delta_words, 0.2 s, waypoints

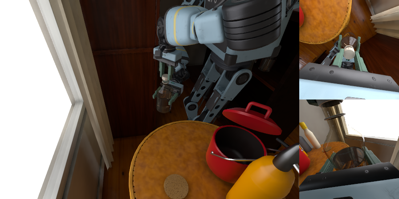R 64 486 600, -55 14 -82, -83 0 56, 79. L 74 363 615, 1 100 1, -75 0 66, 32. Camera 1259, 0 63 78, 100 0 0

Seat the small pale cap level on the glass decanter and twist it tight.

R up 1 tipright 1 close 10 L left 2 ccw 7 close 32
